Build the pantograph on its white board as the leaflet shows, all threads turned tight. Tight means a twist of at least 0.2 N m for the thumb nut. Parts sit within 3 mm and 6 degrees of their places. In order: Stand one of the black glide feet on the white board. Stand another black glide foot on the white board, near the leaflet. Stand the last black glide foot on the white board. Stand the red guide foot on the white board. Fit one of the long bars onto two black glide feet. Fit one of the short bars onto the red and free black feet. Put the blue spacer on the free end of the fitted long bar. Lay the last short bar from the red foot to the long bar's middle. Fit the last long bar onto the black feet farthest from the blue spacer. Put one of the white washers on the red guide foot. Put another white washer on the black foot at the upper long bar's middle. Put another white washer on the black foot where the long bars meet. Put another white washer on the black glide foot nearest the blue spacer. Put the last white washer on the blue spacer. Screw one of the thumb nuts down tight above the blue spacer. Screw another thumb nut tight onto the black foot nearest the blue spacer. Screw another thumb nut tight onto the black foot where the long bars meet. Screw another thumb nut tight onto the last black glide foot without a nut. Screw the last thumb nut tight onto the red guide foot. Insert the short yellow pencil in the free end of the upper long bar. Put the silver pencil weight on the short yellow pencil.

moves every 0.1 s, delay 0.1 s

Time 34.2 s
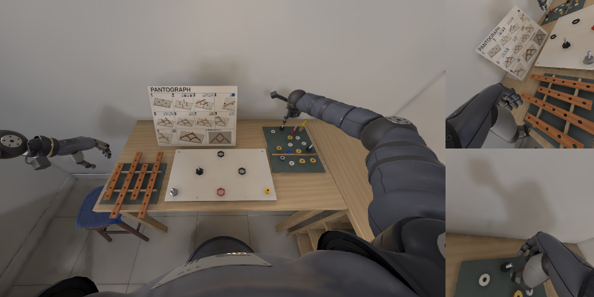C552 R588636405500600500554500584019t515523624i515571626m507544574r490540566l479539560e602566311 L383619327500600500445500417042t515482624i521425625m504425625r488424622l472422609e364554232 E491553

R500502500
hold
hold
hold
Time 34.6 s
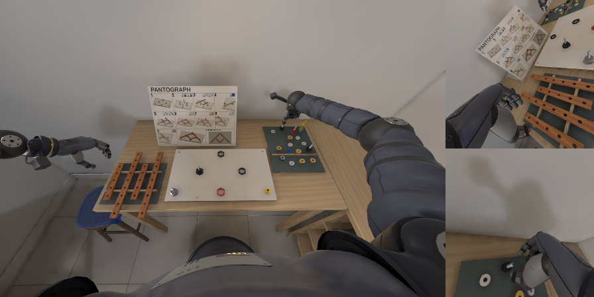C552 R588637405500600500555501584019t515523624i515571626m507544574r490540566l479539560e602566312 L383619327500600500445500417042t515482624i521425625m504425625r488424622l472422609e364554232 E491553

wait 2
R499507500500499500500
R498515500500498499500
R499520500501497499500
R500522500
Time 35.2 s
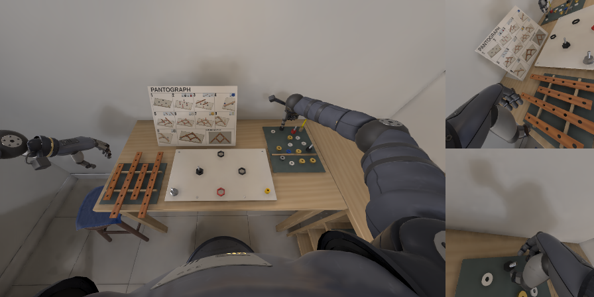C552 R588643406501600500552500585019t515523624i515571626m507544574r490540566l479539560e601569312 L383619327500600500445500417042t515482624i521425625m504425625r488424622l472422609e364554232 E491553

R500517500500499500500
R499511499
R500506499
R500504500
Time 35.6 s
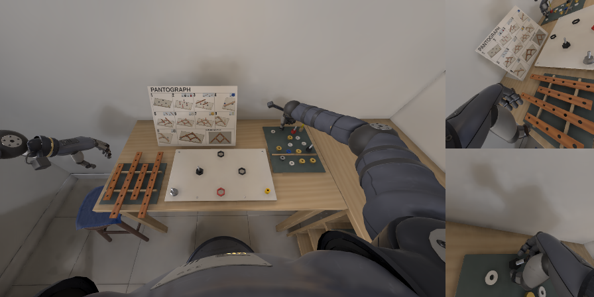C552 R588648405501600500552500586019t515523624i515571626m507544574r490540566l479539560e599572312 L383619327500600500445500417042t515482624i521425625m504425625r488424622l472422609e364554232 E491553

hold
hold
Rt500503501i500495500
Rt500510501i501489500
Rt500511500i501489500
